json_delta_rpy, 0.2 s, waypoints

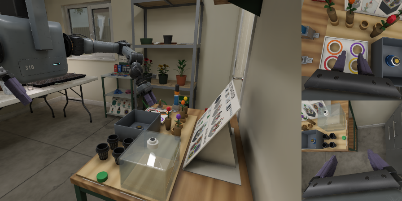R 382 -334 286, 44 21 -87, 16 -98 -15, 94. L 511 316 108, 54 -4 -84, -6 -100 0, 36. Base. Camera 850 -554 436, -36 88 -32, 93 38 0

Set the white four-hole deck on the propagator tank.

{"right": {"position": {"x": 0.2, "y": -0.3, "z": 0.1}, "rotation": {"roll": -0.1, "pitch": 0.0, "yaw": 0.0}}, "left": {"position": {"x": -0.5, "y": 18.7, "z": -11.4}, "rotation": {"roll": -0.3, "pitch": -1.1, "yaw": 3.3}}, "base": {"forward": 0.1, "left": 0.2, "turn_left": 0.0}}
